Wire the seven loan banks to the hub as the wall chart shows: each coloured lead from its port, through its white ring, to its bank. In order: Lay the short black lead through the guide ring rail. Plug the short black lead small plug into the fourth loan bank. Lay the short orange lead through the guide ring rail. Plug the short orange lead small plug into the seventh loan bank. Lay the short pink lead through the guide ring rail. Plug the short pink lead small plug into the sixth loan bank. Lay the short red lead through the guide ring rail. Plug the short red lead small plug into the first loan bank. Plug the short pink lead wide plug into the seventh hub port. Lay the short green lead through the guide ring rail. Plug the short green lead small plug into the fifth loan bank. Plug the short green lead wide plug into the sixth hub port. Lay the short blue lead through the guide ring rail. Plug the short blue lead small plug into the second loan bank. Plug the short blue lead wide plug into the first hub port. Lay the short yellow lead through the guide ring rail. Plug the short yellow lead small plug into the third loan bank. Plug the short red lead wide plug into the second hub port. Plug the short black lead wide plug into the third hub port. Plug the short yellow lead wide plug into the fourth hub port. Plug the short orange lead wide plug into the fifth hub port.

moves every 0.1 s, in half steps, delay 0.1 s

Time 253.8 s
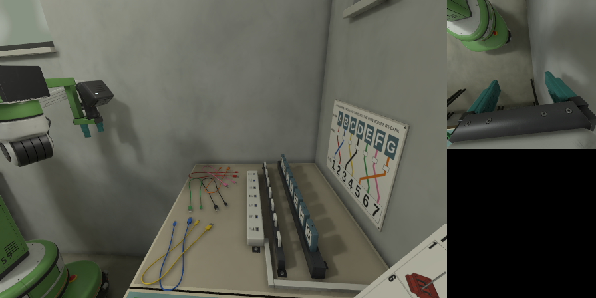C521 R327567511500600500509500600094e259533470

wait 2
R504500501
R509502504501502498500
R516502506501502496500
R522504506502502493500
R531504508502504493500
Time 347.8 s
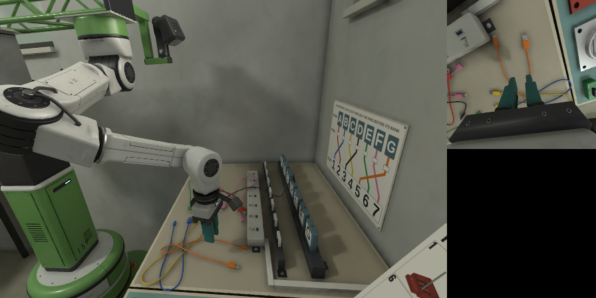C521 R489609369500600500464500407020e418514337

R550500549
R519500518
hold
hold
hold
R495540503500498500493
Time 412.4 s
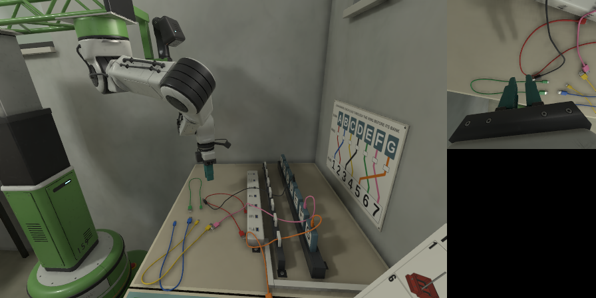C521 R479606443500600500532499405020e481507368

hold
R502516501500498500495
R505554503500494500500
R503580503e480586501
R502582501500496500500e470592495
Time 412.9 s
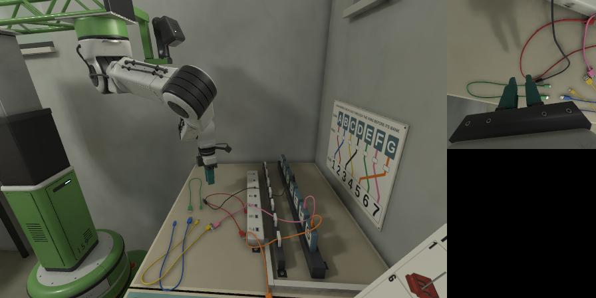C521 R480613443500600500535500406020e482510369

R500568502
R500550502e484546502
R500530500e483534496
hold
R500502500
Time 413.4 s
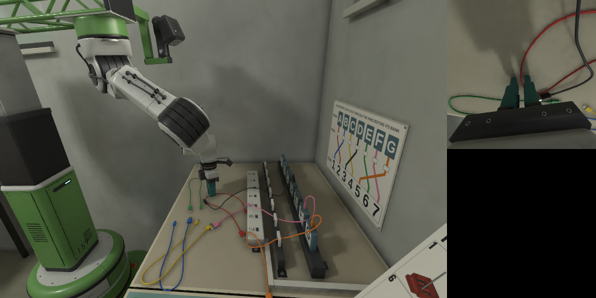C521 R480627444500600500536500407015e476528369

hold
hold
R500500500500500500485
hold
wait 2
R500498500
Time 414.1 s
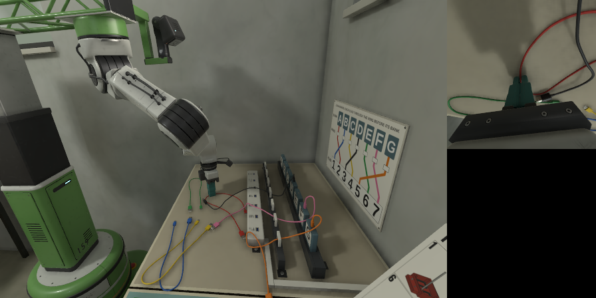C521 R480627444500600500536500407002e476528369

hold
hold
hold
R505486519500502500500
R513476542500506500500
R519480565500510500500
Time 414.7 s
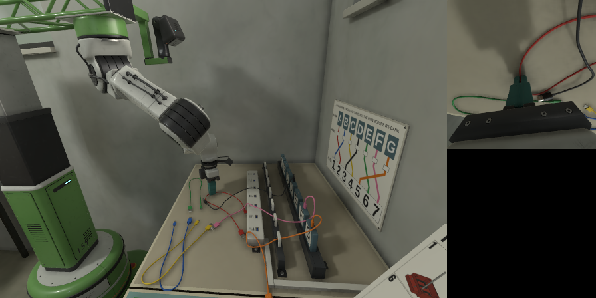C521 R482625448500600500534500406002e478528372

R523490581500514500500
R525496589500518500500
R525498591500520500500
R525498591502518500500
R525496591502518500500
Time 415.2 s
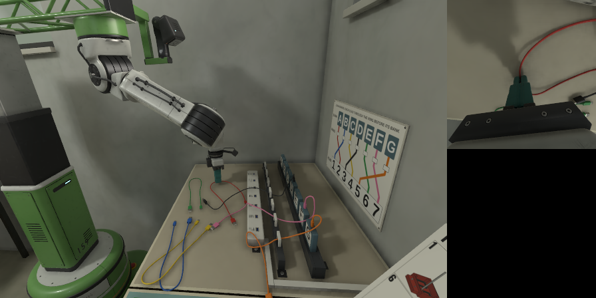C521 R488624470500600500519500402002e486535390

R527494588500518500500
R525490589500518500500
R525474580500516498500
R524452568501512498500
R523430548502506500500
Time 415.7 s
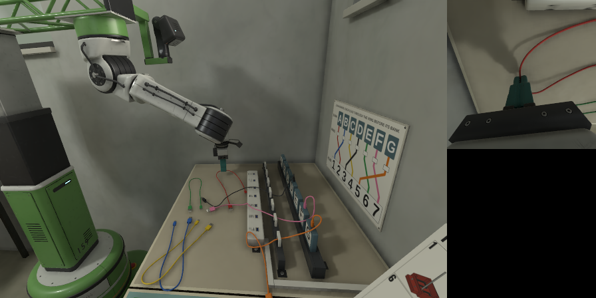C521 R495618491500600500504500400002e492538408

R518416528
R513410519
R513410517
R513410517
R511410518
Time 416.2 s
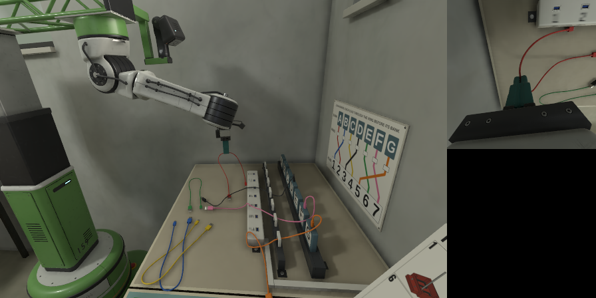C521 R499595497500600501504501400002e497527412

R497418519
R481438521
R457486519
R439532514
R430560510e490538519
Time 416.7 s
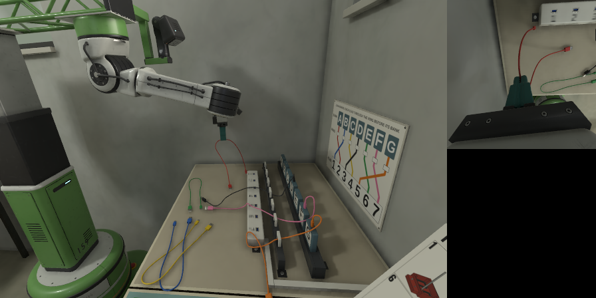C521 R492586502500600500504500400002e499524416

R432564507500502500500
R434564507
R432564507
R434564507
R434564507
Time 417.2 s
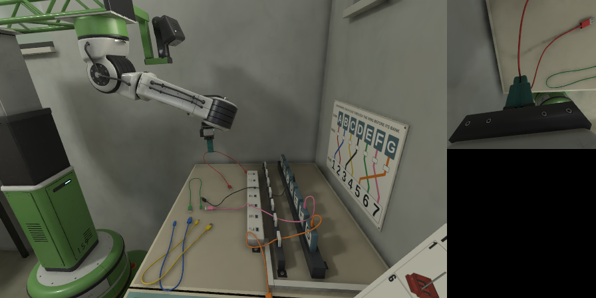C521 R475603504500600500503500400002e495536421

R434564509
R438562508
R453560504
R468556502
R478552502
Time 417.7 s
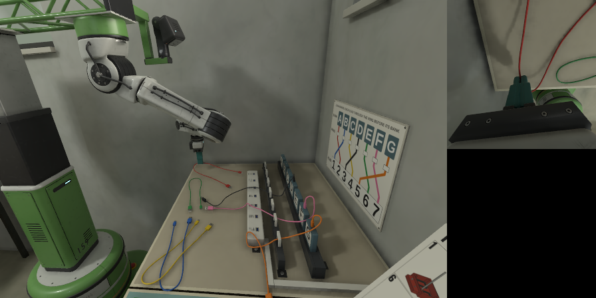C521 R461619506500600500503500400002e489547426

R484546502
R492528500
R498510500
hold
hold
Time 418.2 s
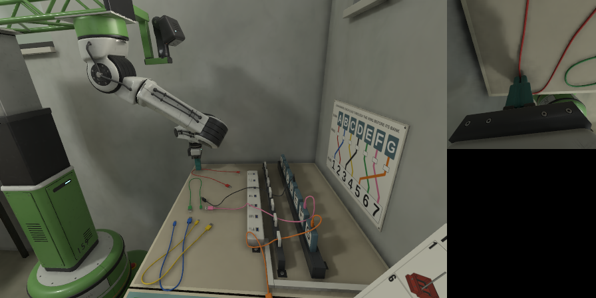C521 R459626506500600500503500400002e487550427

hold
hold
hold
hold
hold
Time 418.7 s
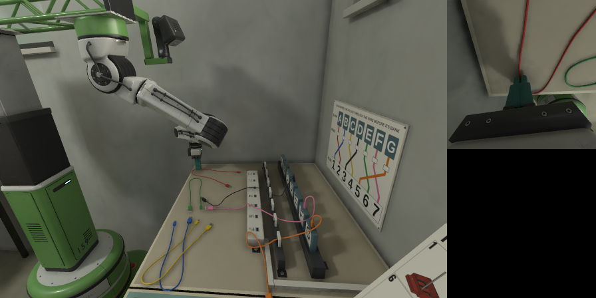C521 R459626506500600500503500400002e487550427

hold
hold
hold
hold
hold
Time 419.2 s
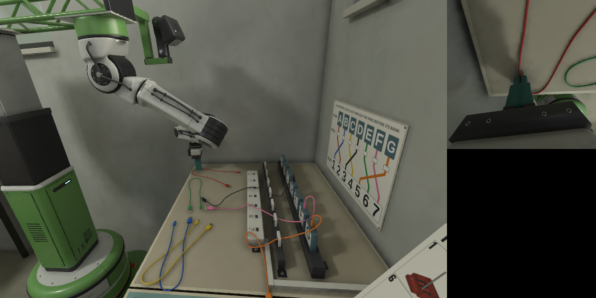C521 R459626506500600500503500400002e487550427

R500498500500500500511
hold
hold
hold
hold
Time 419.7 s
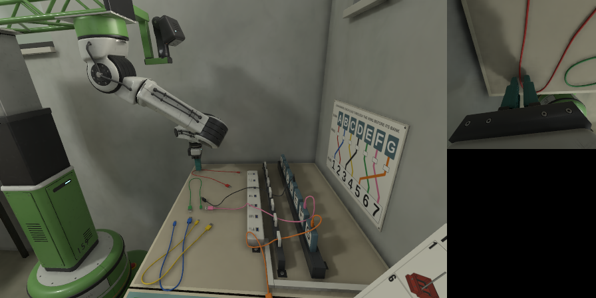C521 R459626506500600500503500400013e487550427

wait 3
R500470500500500500506
R506442499
R531428492500506500500
R560434485500512500500
R585450478500516500500
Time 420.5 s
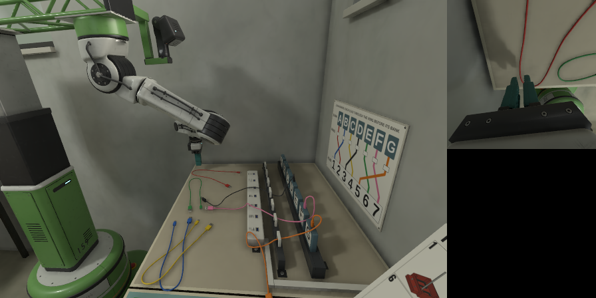C521 R463615505500600500500500400019e491544423

R599470476498520500500
R605488475498522500500e512468460
R605496475500520500500
R597500475500518500500
R583500479500516500500
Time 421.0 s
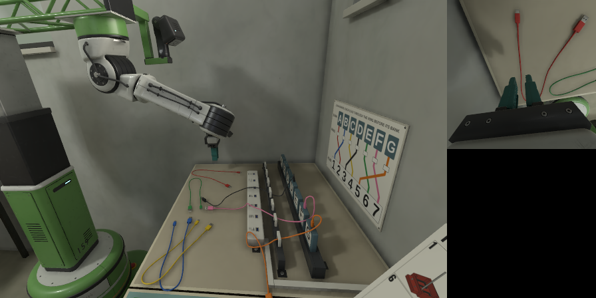C521 R486609499500600500484500401019e493538415

R550500487
R519500495
hold
hold
R495540503500502500493
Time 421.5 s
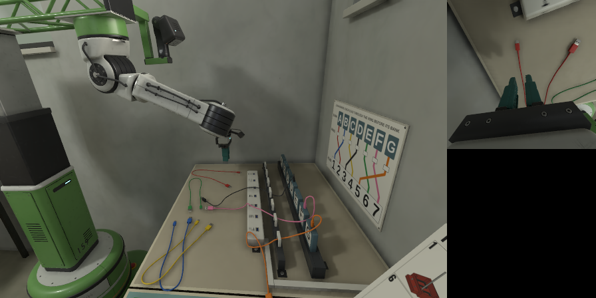C521 R498609496500600500477500403019e494536412

R493572506
R493560504
R498524500
R498520500
R497536503
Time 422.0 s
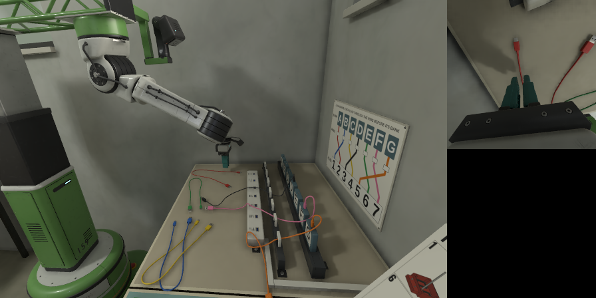C521 R497620497500600500476500403012e491542414

R497538503
R500528500
R500514500
hold
hold
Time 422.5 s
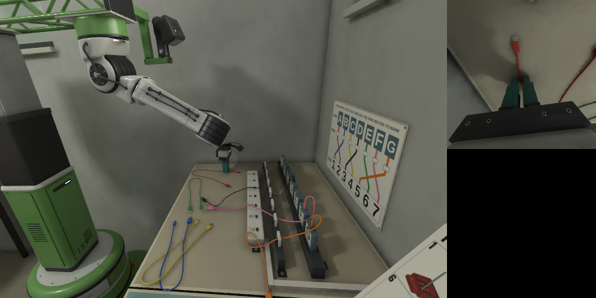C521 R497627497500600500477500403012e489545415

hold
hold
hold
R500498500
hold
hold
hold
R500498500500502500487
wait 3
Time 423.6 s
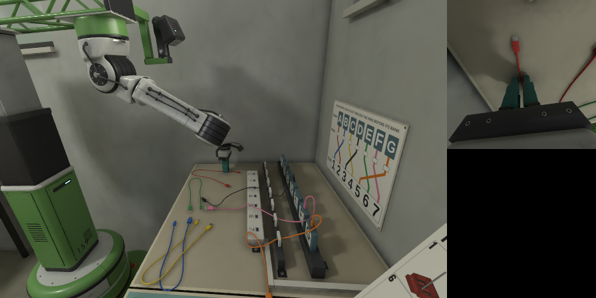C521 R497627497500600500476500403012e489545415

hold
hold
hold
hold
R501470498500498498500
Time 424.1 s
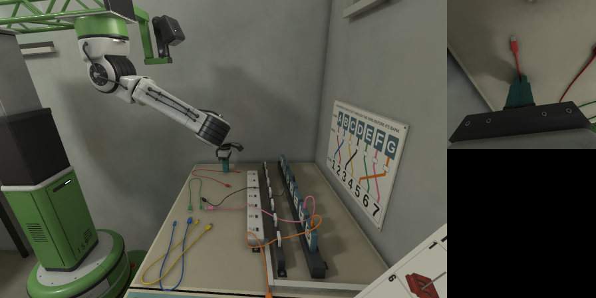C521 R497627497500600500476500403003e489545415

R509442494499496496500e518464489
R532426481498492490500
R558434469496486485500
R576460460497484482500
R583490460498486484500
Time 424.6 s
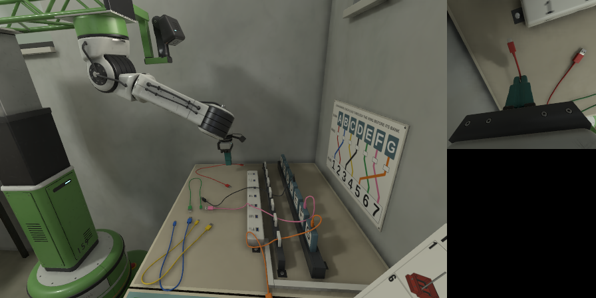C521 R505613493508600499483500401003e494534409

R575514470497492488500
R558520485498496492500
R531514494
R510504498501498498500
R500500500
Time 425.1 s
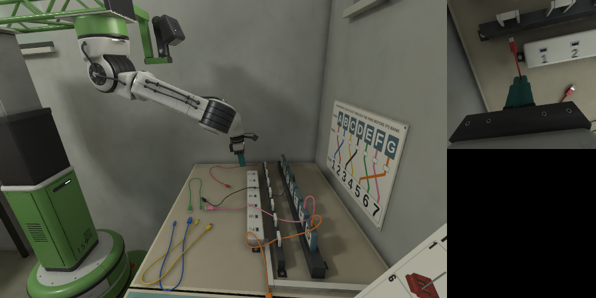C521 R519615487516599498489500401003e494533408

hold
hold
hold
hold
hold
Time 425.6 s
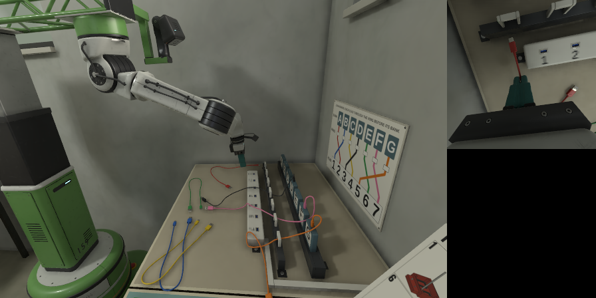C521 R519615487516599498489500401003e494533407

R517502496
R533504493
R544504493
R544502495500500500500
R544500495
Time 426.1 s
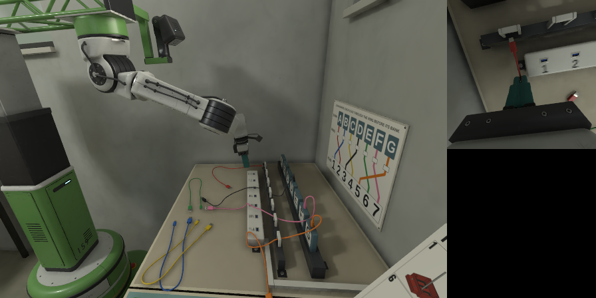C521 R526616486516599498489500401003e495532409

R542500495500500498500e509488510
R542502495500500492500
R543502497499500488500
R543504497498500484500
R541504498498500484500
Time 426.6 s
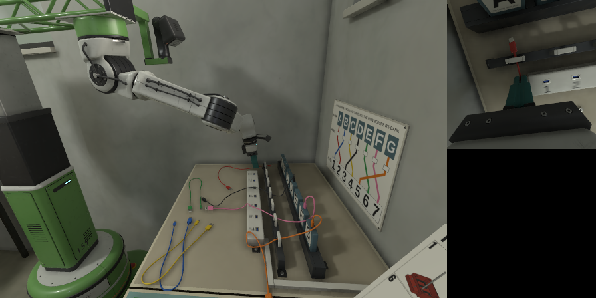C521 R538617485521598498489500401003e496531411

R524502498499500490500
hold
R500500500
hold
hold
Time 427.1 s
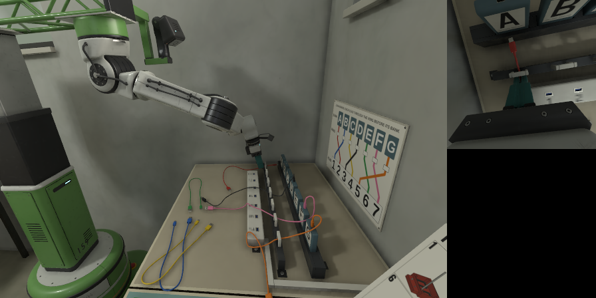C521 R542617485527596497489500401003e496531412

hold
hold
R500500500500500500519
hold
hold
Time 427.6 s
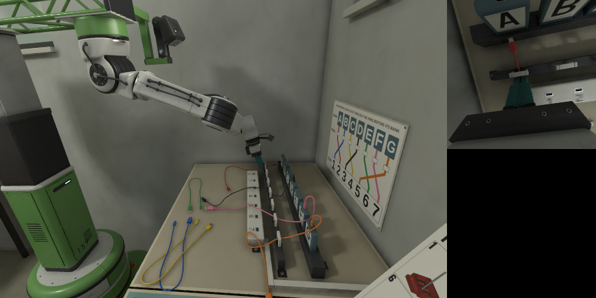C521 R542617485527596497489500401003e496532412

hold
hold
hold
hold
hold
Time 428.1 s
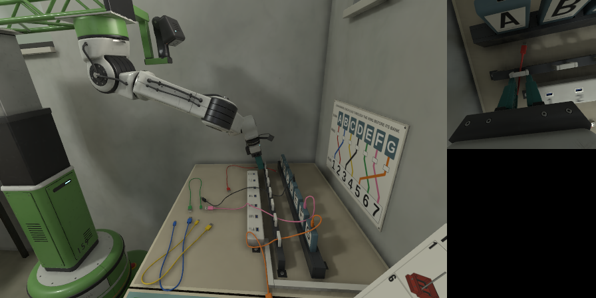C521 R542617485527596497489500401022e496532412

hold
hold
R496462499500506502500
R494432500501514504500
R508440500503534512500
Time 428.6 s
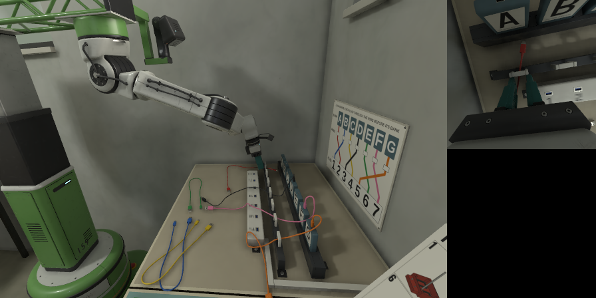C521 R541613485526596497486500401022e497529410

R522474498505554519500e510488530
R532492498508566523500
R534496497510568522500
R532500498514568521500
R531500498515564517500
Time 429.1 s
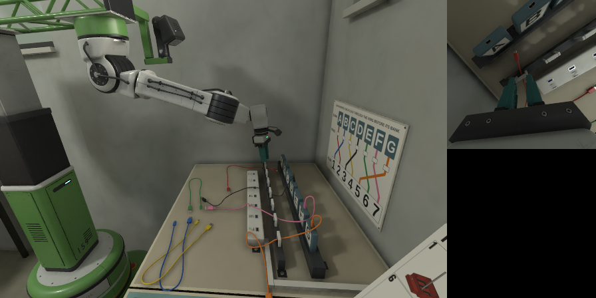C521 R548607484507600495439500420022e498529418

R520498497509540510500
R506498500503514503500
hold
hold
R501500498500500500500
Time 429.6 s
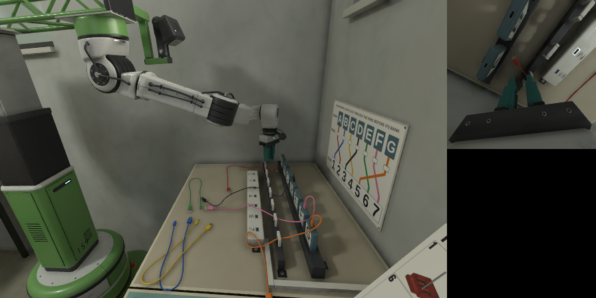C521 R551607484500600500422500437022e497530419

hold
hold
R500498502501530498518
R504498501503560497500e496508493
R504498499503572495500
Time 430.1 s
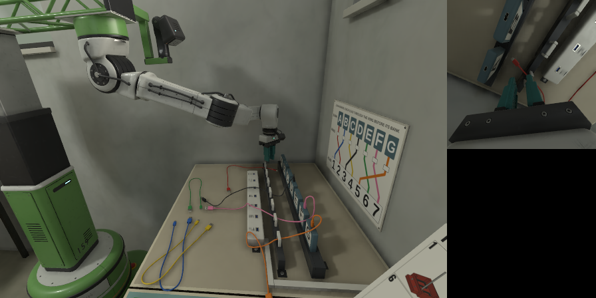C521 R552607484501600501411501455022e497531419

R503498497501572496500
R504500499501574496500
R506500499501574496500e495512503
R504500499499572496500
R504498499499572496500
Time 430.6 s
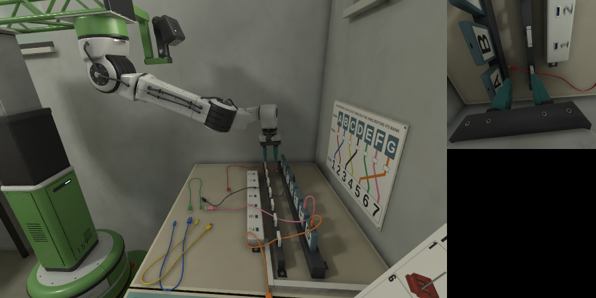C521 R553607483505600499402505519040e495535419

R504498499499574496500
R504498499499574496500e497510513
R504500499497574497500
R506498499497574497500
R504500499497572497500
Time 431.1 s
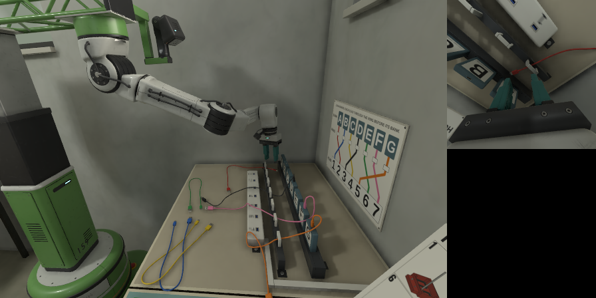C521 R554607483506600494435509576040e494538423

R504500499495572497500
R506502499493572498500e501500535
R508502500491574496500
R508502498489574497500
R508504498489572499500
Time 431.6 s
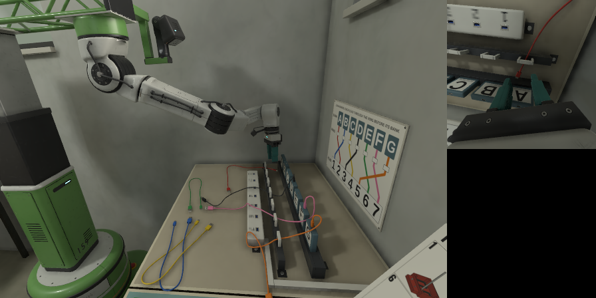C521 R556607483501599484496516599040e494539433

R508506498488572501500
R508506498488566501500
R504502501492542500500
hold
hold
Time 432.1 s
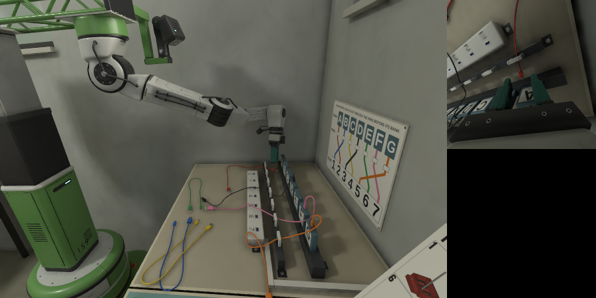C521 R558608483492597478539523589040e493536446

hold
R500500500500500500482
hold
hold
hold
hold
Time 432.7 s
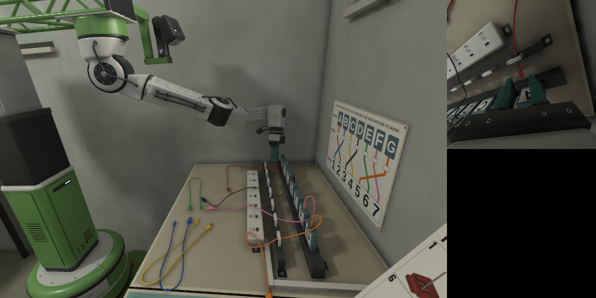C521 R558608483492597478539523589023e493536447

hold
R497510495503498495500e503510470
R491530490507498486500
R488542487510498481500
R490542492509498485500
